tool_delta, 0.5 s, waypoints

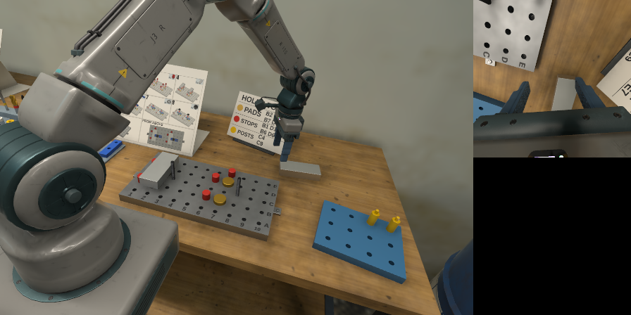R 175 436 669, -1 100 1, -13 -1 99, 74. Base. Camera 552, 5 58 81, 100 -9 0

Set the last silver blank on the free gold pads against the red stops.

R426527549499500528500 B500500500
